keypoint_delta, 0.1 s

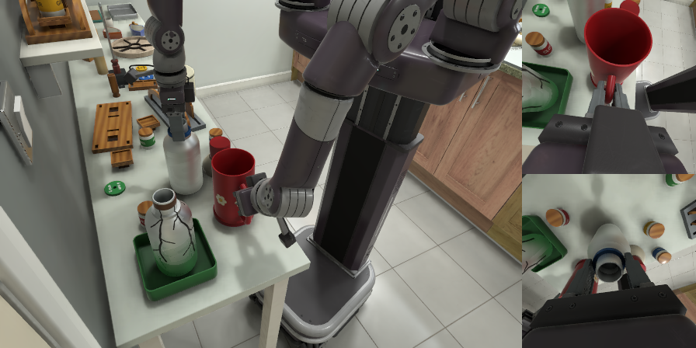R -180 463 673, 1 100 0, -15 0 99, 55. L -9 529 510, -31 69 65, 90 0 43, 18. Base. Camera 1454, 3 67 74, 100 -4 0

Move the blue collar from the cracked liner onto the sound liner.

R501500501501500490498500509 L500500500484500493516500508 B500500500
